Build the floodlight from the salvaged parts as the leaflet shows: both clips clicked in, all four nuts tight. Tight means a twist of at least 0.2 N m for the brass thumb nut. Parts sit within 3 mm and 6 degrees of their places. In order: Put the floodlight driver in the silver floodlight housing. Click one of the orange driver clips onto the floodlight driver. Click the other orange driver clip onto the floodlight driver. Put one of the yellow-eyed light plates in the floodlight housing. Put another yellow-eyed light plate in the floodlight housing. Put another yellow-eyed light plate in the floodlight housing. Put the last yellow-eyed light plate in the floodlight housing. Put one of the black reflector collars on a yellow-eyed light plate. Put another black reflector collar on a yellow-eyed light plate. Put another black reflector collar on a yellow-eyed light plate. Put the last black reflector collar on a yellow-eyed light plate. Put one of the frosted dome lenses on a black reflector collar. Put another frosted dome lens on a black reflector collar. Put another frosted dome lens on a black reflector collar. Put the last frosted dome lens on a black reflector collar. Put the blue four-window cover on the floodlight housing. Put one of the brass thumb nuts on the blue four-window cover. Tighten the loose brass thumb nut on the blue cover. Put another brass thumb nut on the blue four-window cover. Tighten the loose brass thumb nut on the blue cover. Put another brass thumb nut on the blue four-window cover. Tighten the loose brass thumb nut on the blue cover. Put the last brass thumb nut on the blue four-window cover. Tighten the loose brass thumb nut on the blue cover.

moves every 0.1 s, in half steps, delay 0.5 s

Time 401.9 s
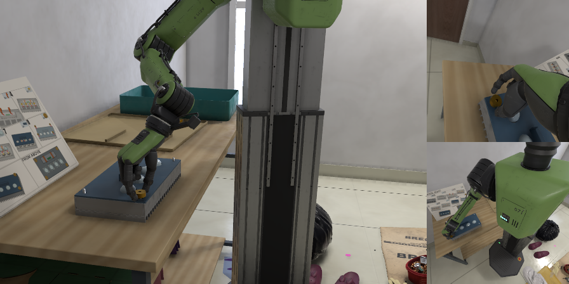C516 R461596481500600500419500441009t498530625i531564626m506545569r490542562e459526564

Rt510505499
Rt510506498i494495497
Rt511506498i494494497
Rt511507497i493494497
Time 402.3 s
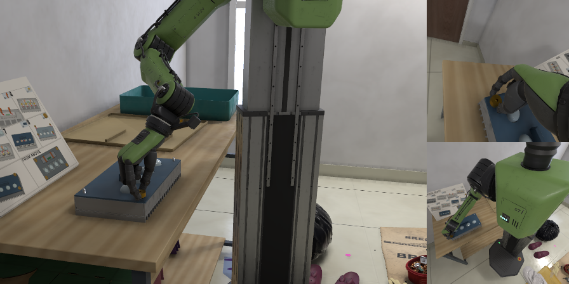C516 R461596481500600500419500441002t501534624i528559625m506545569r490542562e459526564

Rt511509497i494493497
hold
Rt504500500i497501500
Rt503498500i499504500
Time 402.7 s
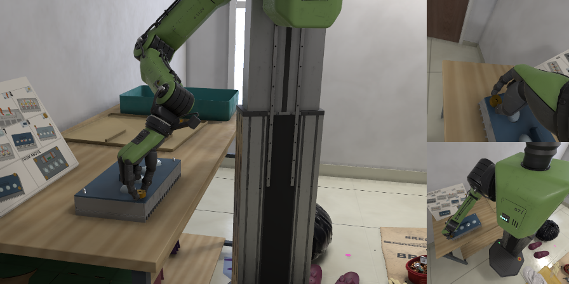C516 R460596481500600500419500441007t505531624i524562625m506545569r490542562e459526564

Rt502496500i499505500
Rt499497500i502504500
Rt492499500i508501500
Rt486504500i513496500
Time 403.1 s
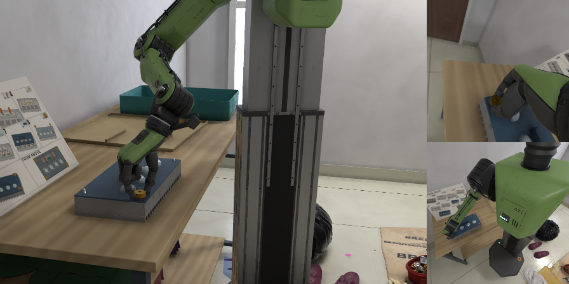C516 R460596481500600500419500441011t513528624i516564625m506545569r490542562e459526564

Rt485507500i514493500
Rt491508500i508492500
Rt500509499i501492499
Rt506511499i495490498
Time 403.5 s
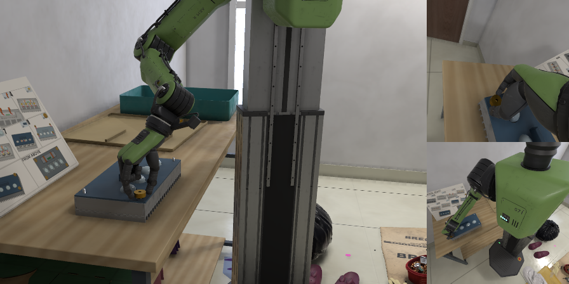C516 R461596481500600500419500441018t514524624i517570625m506545569r490542562e459526564

Rt508510499i494490498
Rt509506500i496494499
Ri495494498
Rt510505499i495495497
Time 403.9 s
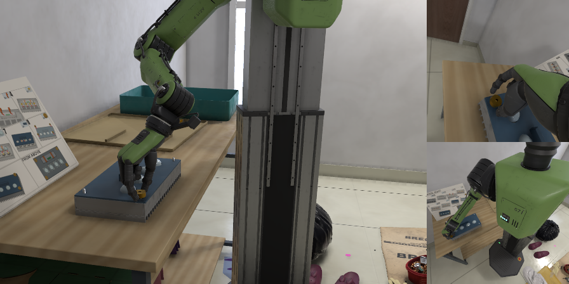C516 R461596481500600500419500441007t498531624i531562625m506545569r490542562e459526564

Rt510506498i494495497
Rt511506498i494494497
Rt511507498i493494498
Rt511508497i494493497
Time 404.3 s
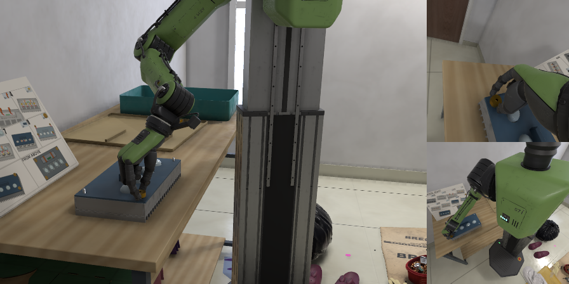C516 R461596481500600500419500441003t501534624i528559625m506545569r490542562e459526564

Rt510509497i495492497
Rt508510497
Rt503499500i498502500
Rt501496499i499505500
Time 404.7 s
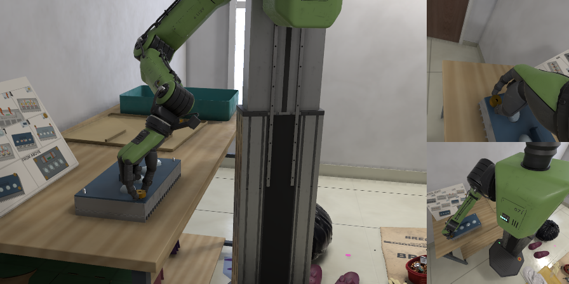C516 R460596481500600500419500441008t507530624i523563625m506545569r490542562e459526564

Ri501505500
Rt495498500i506503500
Rt488502500i511499500
Rt484506500i514494500
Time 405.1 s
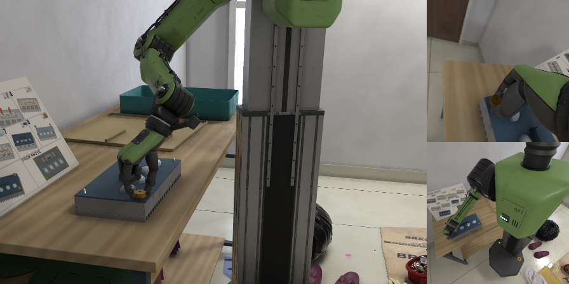C516 R460596481500600500419500441012t515528624i515564625m506545569r490542562e459526564

Rt488508500i510492500
Rt496509500i504492500
Rt504510500i497491499
Rt508511499i494490497
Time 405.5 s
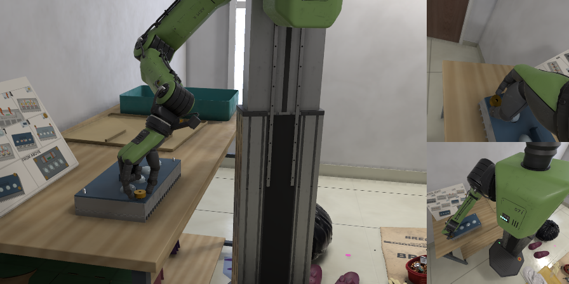C516 R461596481500600500419500441018t512524624i519569625m506545569r490542562e459526564

Rt509506500i495493498
Rt509505500i496494498
Rt510505499i496494498
Rt510505499i495495498
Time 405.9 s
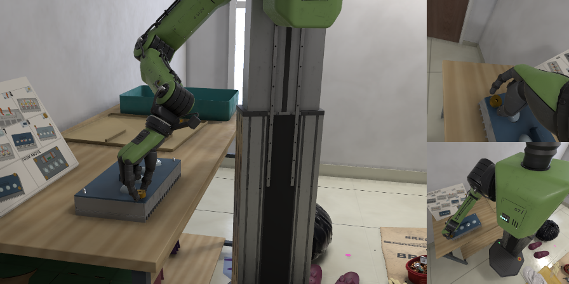C516 R461596481500600500419500441004t499533624i531560625m506545569r490542562e459526564

Rt511506498i494495497
Rt511506498i493494497
Rt511508497i493493497
Rt510509497i494492497
